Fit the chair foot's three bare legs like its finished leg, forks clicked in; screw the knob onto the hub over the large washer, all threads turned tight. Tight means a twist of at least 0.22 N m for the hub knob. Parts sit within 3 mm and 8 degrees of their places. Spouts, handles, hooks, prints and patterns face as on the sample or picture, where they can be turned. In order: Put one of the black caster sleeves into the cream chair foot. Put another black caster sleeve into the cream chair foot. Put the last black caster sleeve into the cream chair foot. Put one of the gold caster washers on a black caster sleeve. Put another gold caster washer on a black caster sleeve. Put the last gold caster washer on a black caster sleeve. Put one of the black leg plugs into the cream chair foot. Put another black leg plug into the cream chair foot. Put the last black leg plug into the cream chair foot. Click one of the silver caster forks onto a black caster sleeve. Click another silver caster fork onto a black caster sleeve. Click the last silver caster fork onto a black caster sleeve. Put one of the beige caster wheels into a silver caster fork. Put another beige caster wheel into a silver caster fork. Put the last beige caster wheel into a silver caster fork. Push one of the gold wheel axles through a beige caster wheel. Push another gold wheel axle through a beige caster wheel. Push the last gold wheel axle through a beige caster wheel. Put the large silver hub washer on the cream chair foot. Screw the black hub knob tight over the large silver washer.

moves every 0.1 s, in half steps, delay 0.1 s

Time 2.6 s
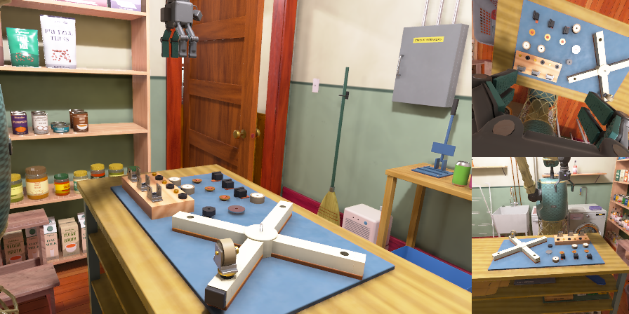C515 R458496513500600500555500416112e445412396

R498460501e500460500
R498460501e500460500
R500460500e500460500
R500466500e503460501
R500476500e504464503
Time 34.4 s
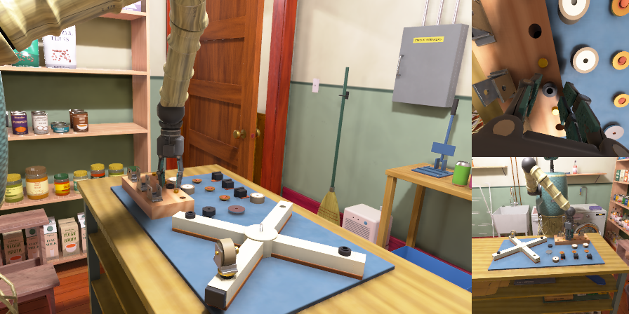C515 R450596524500600500600500505042e473449445

R500506500
R500506500
hold
hold
R500500500500500500460
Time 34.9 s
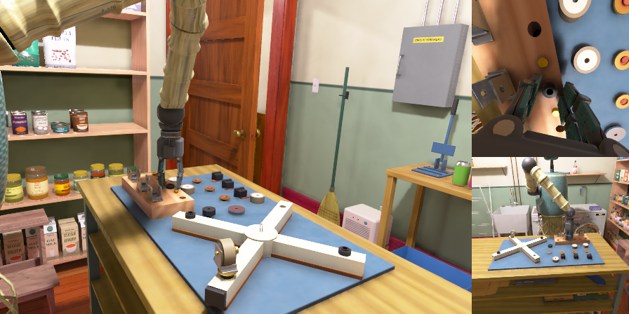C515 R450597523500600500600500505042e473450445

R500500500500500500460
R500500500500500500461
hold
hold
hold
R500488500
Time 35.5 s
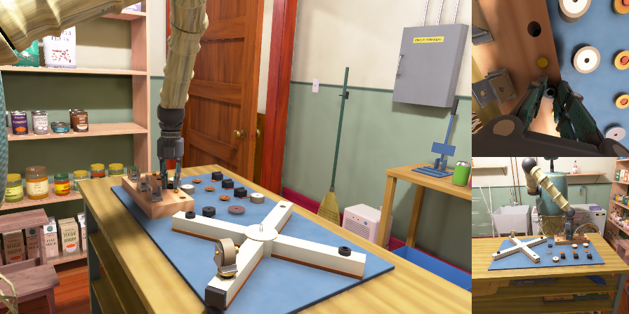C515 R450597523500600500600500505023e473450445

R498474501e506490484
R498460501
R499452498
R504450498
R511456495
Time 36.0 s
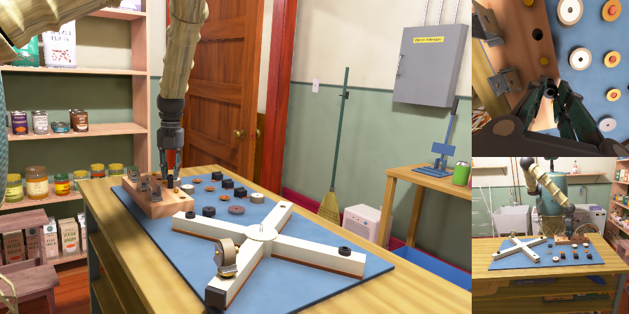C515 R451586523500600500600500505023e473444440

R531470490
R552484483e528504457
R574490475
R590492469
R597494466
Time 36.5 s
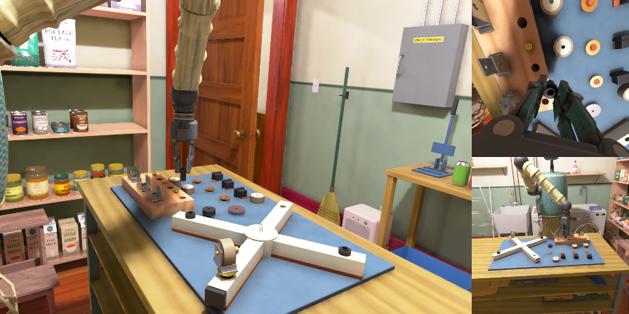C515 R467581518500600500600500505023e480444428

R600496464e539520439
R600498464
R603500465
R601500466e531526449
R599500465
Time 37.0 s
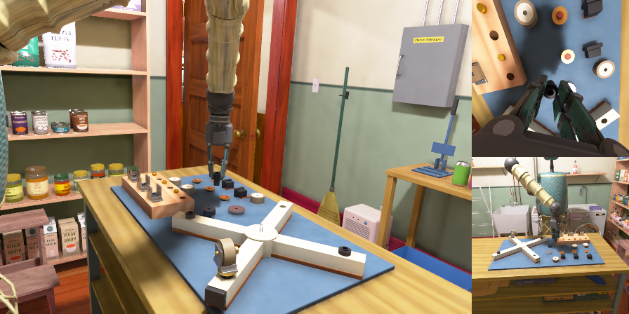C515 R495581508499600500600501505023e490451412

R600500464
R601502466
R600504467e524532462
R599506465
R595510467
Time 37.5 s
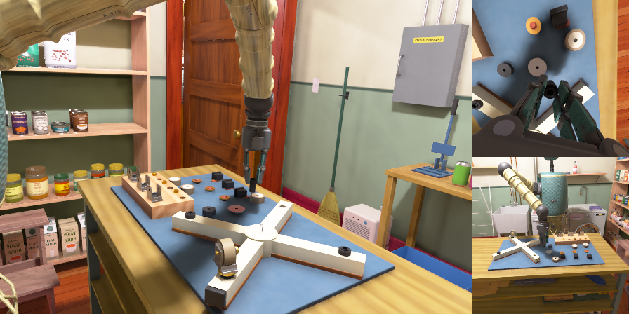C515 R522581499499600500600501505023e496459401

R589514468
R571518476
R550522484e513532489
R527518491e508524494
R512512497e504512498
